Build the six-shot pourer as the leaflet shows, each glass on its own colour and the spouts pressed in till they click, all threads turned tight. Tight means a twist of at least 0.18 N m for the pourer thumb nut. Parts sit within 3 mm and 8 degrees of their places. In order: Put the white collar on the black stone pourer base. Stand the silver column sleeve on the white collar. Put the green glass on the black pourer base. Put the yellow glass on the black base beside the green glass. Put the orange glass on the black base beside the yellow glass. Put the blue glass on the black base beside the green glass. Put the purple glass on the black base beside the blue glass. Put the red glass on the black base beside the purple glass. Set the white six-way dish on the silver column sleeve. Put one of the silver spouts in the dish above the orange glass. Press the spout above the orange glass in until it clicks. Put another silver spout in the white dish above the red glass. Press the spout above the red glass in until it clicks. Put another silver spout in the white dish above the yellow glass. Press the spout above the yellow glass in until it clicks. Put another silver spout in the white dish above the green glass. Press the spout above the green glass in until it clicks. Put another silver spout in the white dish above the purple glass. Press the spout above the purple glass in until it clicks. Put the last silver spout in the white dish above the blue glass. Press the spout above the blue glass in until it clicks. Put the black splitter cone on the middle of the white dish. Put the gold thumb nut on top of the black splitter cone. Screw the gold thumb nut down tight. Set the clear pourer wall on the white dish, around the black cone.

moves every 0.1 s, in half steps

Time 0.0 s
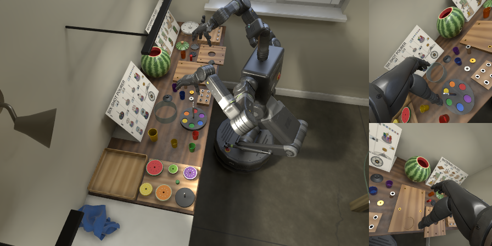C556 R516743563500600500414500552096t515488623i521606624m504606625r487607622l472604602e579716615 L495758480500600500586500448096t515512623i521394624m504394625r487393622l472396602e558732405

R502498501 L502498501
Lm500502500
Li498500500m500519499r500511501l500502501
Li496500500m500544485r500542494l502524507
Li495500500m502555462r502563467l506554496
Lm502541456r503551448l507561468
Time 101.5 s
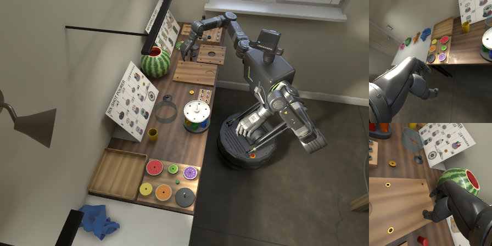C556 R493795587500600500422500438026t515518624i515576625m507543574r490540566l479539560e570765649 L560746400500600500591500541033t515487625i515420626m506457574r490459566l478461559e638749387

B519552479
B520557477
B521560475
B523562474
B524565473
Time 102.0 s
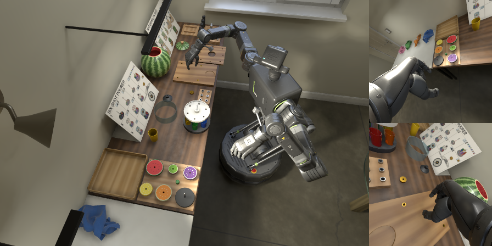C556 R501795565500600500417500445026t515518624i515576625m507543574r490540566l479539560e583765620 L551746373500600500595500532033t515487625i515420626m506457574r490459566l478461559e627748353

B524566473
B523565473
B524565473
B523563474
B522561475
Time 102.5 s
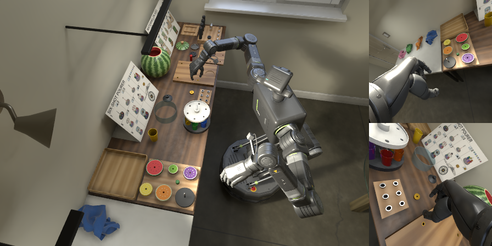C556 R508795537500600500411500455026t515518624i515576625m507543574r490540566l479539560e595765586 L536746340500600500598500521033t515487625i515420626m506457574r490459566l478461559e611748316

B520557476
B518552478
B517547481
B515541484
B512534486
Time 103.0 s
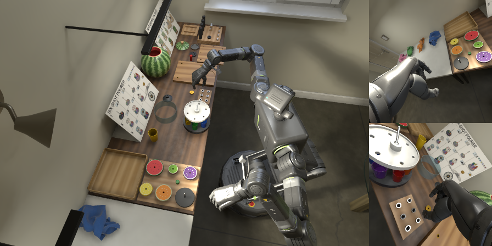C556 R511795517500600500408500462026t515518624i515576625m507543574r490540566l479539560e602765559 L524746319500600500599500514033t515487625i515420626m506457574r490459566l478461559e596748288

B509527489
B507520491
B504513495
hold
hold
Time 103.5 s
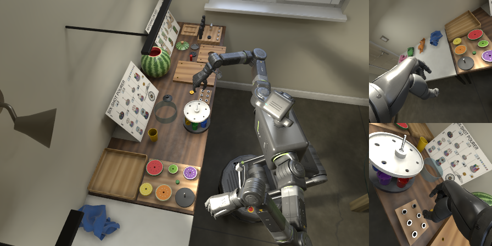C556 R511795512500600500407500464026t515518624i515576625m507543574r490540566l479539560e604765549 L521746313500600500599500512033t515487625i515420626m506457574r490459566l478461559e591748278

hold
hold
hold
hold
R506508512t500501500i500499500
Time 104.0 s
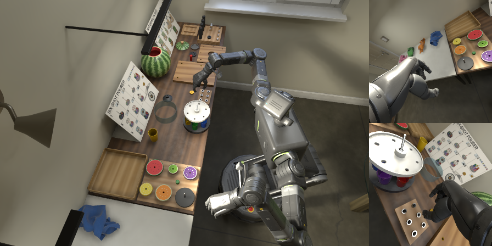C556 R511795512500600500407500464026t515518624i515576625m507543574r490540566l479539560e604765549 L521746314500600500599500512033t515487625i515420626m506457574r490459566l478461559e591748279

R513520530t500507499i501493499m500500499r500501499l500500499
R521532548t500501500i500499500m500501500r500501500l501500500
R524540558t500507499i501494499m500500499r500500499l500500499
R524544558t500498501i500502501m500500501r500500501l500500501
R520540550
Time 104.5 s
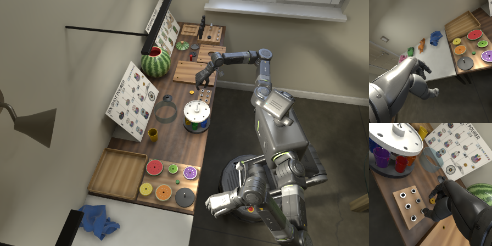C556 R517805525500600500407500464020t515522624i516572625m507543574r491540566l479539560e613766548 L521746314500600500599500512033t515487625i515420626m506457574r490459566l478461559e591748279

R514536531
R506530512
R500518503
R500506500
hold
hold
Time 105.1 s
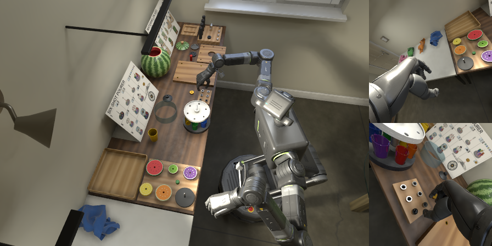C556 R518810528500600500407500464023t515520624i515573626m507543574r490540566l479539560e616766547 L521746314500600500599500512033t515487625i515420626m506457574r490459566l478461559e591748279

hold
R498506499t500506500i500494500e497508500
R497512500
R497518500i500494500
R500522500t500505500i500494500
R500520500t500504500i500494500
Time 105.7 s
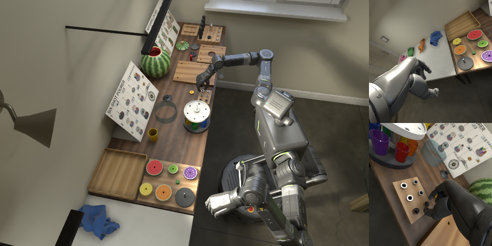C556 R518814528500600500407500464013t515526624i515566626m507543574r490540566l479539560e616766547 L521746314500600500599500512033t515487625i515420626m506457574r490459566l478461559e591748279

R500512500t500504500i500493500
R500506500t499504500i500493500
Rt500505500i501493500
Rt500505500i501492500
Rt500501500i501493499
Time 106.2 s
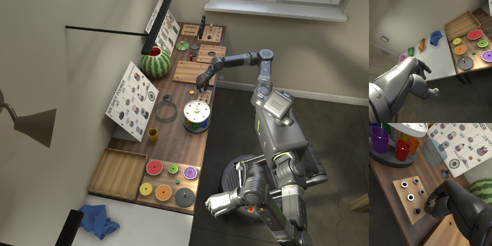C556 R517815528500600500407500464005t515531625i516559627m507543574r490540566l479539560e616766547 L521746314500600500599500512033t515487625i515420626m506457574r490459566l478461559e591748279

Rt501509497i502489496m500500499r500500499l500500499
Rt501516494i503482492m500500497r500500497l501500497
Rt502523492i504478490
R503496500t502521493m500500497r500500497l501500497
R503484500m500500497r500500497l501500497
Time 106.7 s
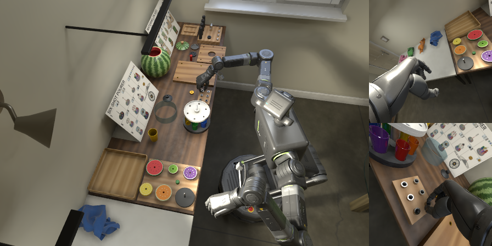C556 R518815528500600500407500464003t514532624i518558626m507543571r491540563l479539557e616766547 L521746314500600500599500512033t515487625i515420626m506457574r490459566l478461559e591748279

R501470498m500500497
R498460499t504520493m500500497r499500497l500500498
R498454496m500500497r499500497l500500498
R497446490500498500500
R491432476500492500500t505521493m500500497r500501497l500501498
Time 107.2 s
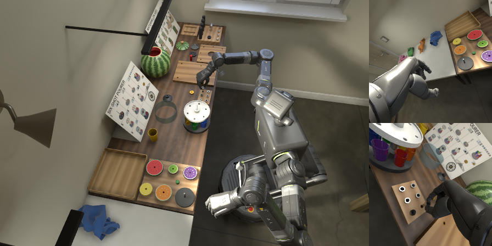C556 R518807527500600500407500464003t514532624i518558626m507543567r490540559l479540554e615766547 L521746314500600500599500512033t515487625i515420626m506457574r490459566l478461559e591748279

R480412457500488500500e450502510
R470398437500484500500e426498512
R464392425500480500500t505521493m500501498r500501499l500501499e404494511
R460404410501478498500
R452424394500478500500
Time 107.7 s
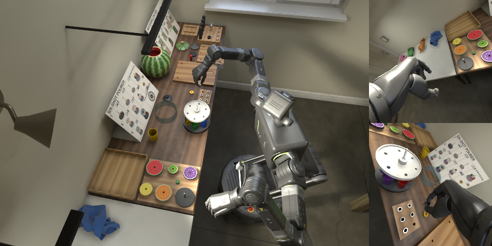C556 R510782511500600500413500450003t515532624i518558626m507544563r490541557l478541552e596765550 L521746314500600500599500512033t515487625i515420626m506457574r490459566l478461559e591748279

R448454380500478500500t506520493m500501499r500502499l500501499
R444478372500480500500
R448502380500482500500
R458526403500484500500
R473538437500488500500
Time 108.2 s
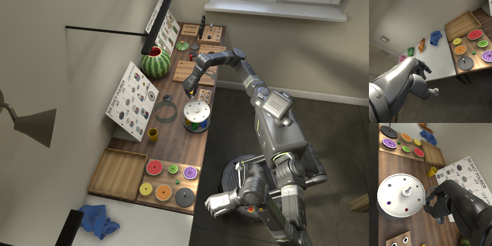C556 R498777484500600501422501437004t518532624i518558626m507545562r490543556l478542551e568761545 L520746314500600500599500512033t515487625i515420626m506457574r490459566l478461559e591748279

R488542469
R498532489499498502500
hold
R502502501
hold
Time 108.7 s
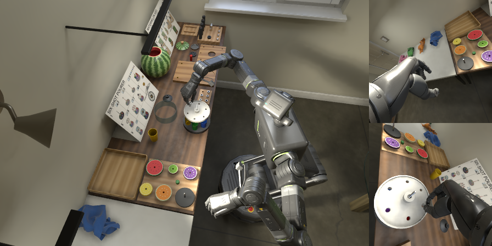C556 R495785478500600501425500434004t518532624i518558626m507545562r490543556l478542551e566762544 L521746314500600500599500512033t515487625i515420626m506457574r490459566l478461559e591748279

hold
hold
hold
R503498502
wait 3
R502498501500500503500
R502498501501500506500
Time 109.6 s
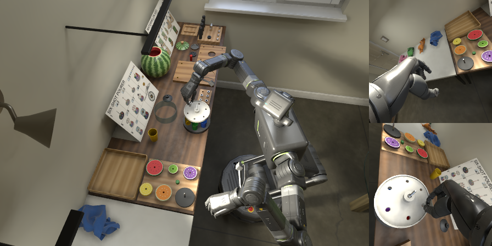C556 R495785478500600501425500434004t518532624i518558626m507545562r490543556l478542551e567762544 L521746314500600500599500512033t515487625i515420626m506457574r490459566l478461559e591748279

R502498501501500508500
R502498501502500511500
R502502501500500510500
R502506501501500506500
R503510500
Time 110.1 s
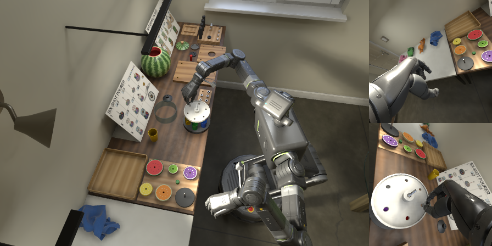C556 R495785479492600502425495434004t518532624i518558626m507545562r490543556l478542551e569763545 L521746314500600500599500512033t515487625i515420626m506457574r490459566l478461559e591748279

R502510501
R502510501
R502510501
R503510500
R503510500
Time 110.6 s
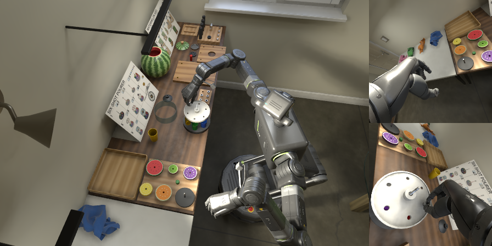C556 R495788479492600502425496434004t518532624i518558626m507545562r490543556l478542551e570763546 L521746314500600500599500512033t515487625i515420626m506457574r490459566l478461559e591748279

R501510498
R500510500
R498506496
R495500494
hold
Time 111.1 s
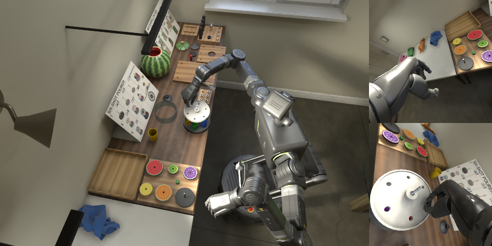C556 R494791478492600502425496434004t518532624i518558626m507545562r490543556l478542551e570763545 L521746314500600500599500512033t515487625i515420626m506457574r490459566l478461559e591748279

hold
hold
Rt502519493i501479491
Rt501509498i500491497
Rt500499500i499500500
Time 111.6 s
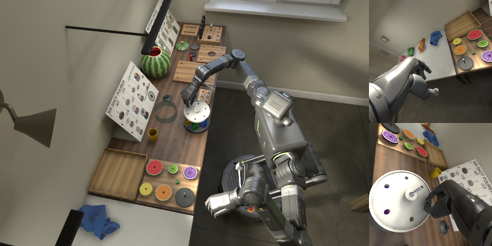C556 R494791478492600502425496434004t517532624i521558626m507545562r490543556l478542551e570763545 L521746314500600500599500512033t515487625i515420626m506457574r490459566l478461559e591748279

Ri498501500
Rt501498500i500502500
Rt501498500
Rt501496500i500503500
Rt499496500i498507499m500499505r500498504l500498503
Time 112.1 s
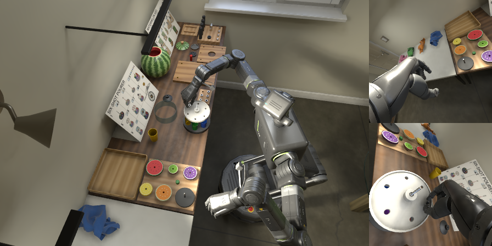C556 R494791478492600502425496434009t518529625i519560627m507545562r490543556l478542551e570763545 L521746314500600500599500512033t515487625i515420626m506457574r490459566l478461559e591748279

Rt497498500i497506499m500498507r500499504l500499504
Rt497501500i497503499m500499508r500498507l500499504
Rm500500506r500499504
R502494501m499500505r499500503l501498504
R502486501m499500502r500500502
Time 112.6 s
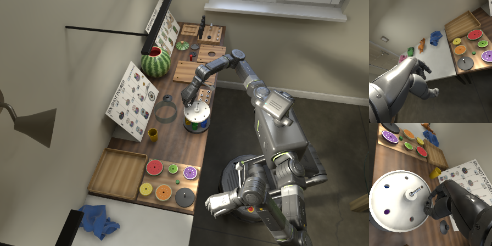C556 R494790478492600502425496434012t515527625i515566625m507544572r490541563l478540556e570763545 L521746314500600500599500512033t515487625i515420626m506457574r490459566l478461559e591748279

R508482503m500500502r500500502
R518482509m500500501r500500502l500500502
R523490512r500500502
R522496514r500499501
R516506509
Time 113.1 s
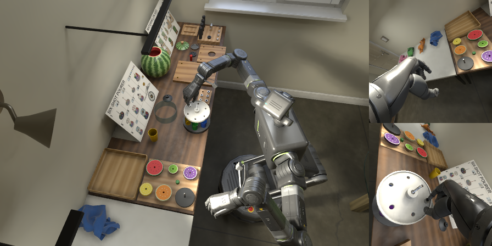C556 R498788480492600502425495434012t515527625i515566625m506543574r490541566l478539559e573763546 L521746314500600500599500512033t515487625i515420626m506457574r490459566l478461559e591748279

R509514504
R503520500
R502524501
R502528501
R502528501
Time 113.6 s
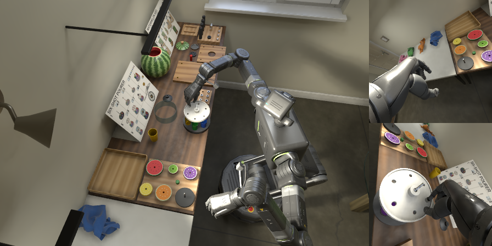C556 R498789480490600501425493434011t515527625i515565625m506543574r490540566l478539559e576763547 L521746314500600500599500512033t515487625i515420626m506457574r490459566l478461559e591748279

Ri500502501
hold
R503520502
R503510502i500503502
R502500501i500503502
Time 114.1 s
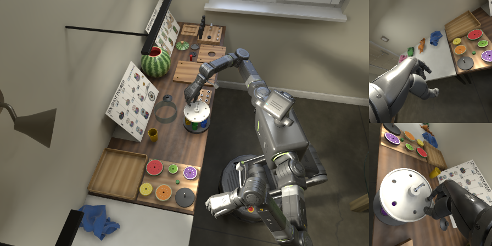C556 R499789480491600501425494434012t515527625i515565625m506543574r490540566l478539559e576763547 L521746314500600500599500512033t515487625i515420626m506457574r490459566l478461559e591749279

R500488500
R500486500
R500488500
Ri500499499
hold
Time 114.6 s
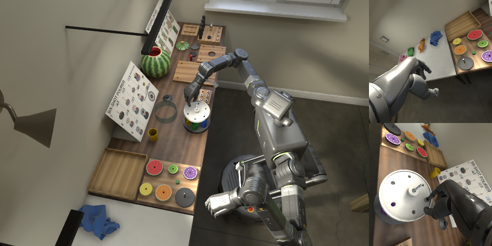C556 R498787481492600502425495434012t515527625i515566626m506543574r490540566l478539559e574763547 L521746314500600500599500512033t515487625i515420626m506457574r490459566l478461559e591748279

hold
R507484510498502499500t500497500i500503500
R515470526496504495500t500492500i500508500
R528464556493508492500
R541470579490512490500
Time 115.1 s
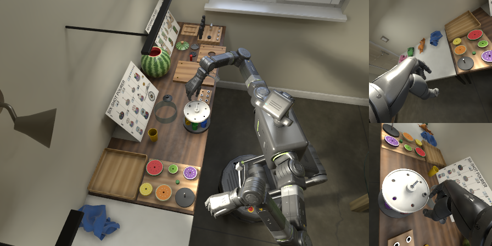C556 R502782488496600499422496437023t515520625i516573625m506543574r490540566l478539559e578763548 L520746314500600500599500512033t515487625i515420626m506457574r490459566l478461559e591748279

R547500593488514486500
R547536591486516485500e590508510
R536578572485516484500e586512505
R524600551485516486500e566506499
R517602538487512488500e547500498
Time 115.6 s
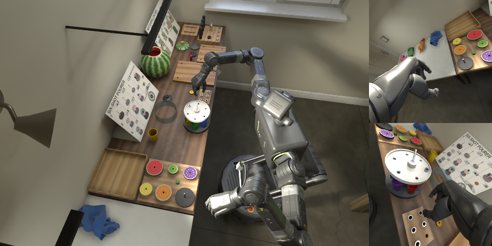C556 R512798506508599486414499448024t515520625i516574625m506543574r490540566l478539559e599764549 L521746314500600500599500512033t515487625i515420626m506457574r490459566l478461559e591748279

R512586527490510490500e531500498
R508564516
R505544506498504499500
R502524501
hold
